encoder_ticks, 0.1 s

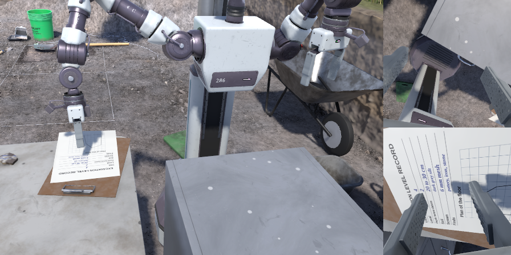R joints 19 128 -77 121 -14 10 0, 206 -568 790, 26 3 -97, -96 -11 -26, 58. L joints 161 14 -137 105 -51 60 -170, 429 126 1096, 0 0 -100, 29 -96 0, 104. Torso joints 581. Camera 1175 -456 1432, -82 24 -52, 24 97 6
2266,3509,1166,3425,1891,2161,2044,58,3882,2211,492,3245,1468,2729,113,104,581

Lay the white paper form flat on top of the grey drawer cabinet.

2321,3551,1010,3444,1962,2179,1937,54,3882,2212,493,3246,1469,2727,114,104,581
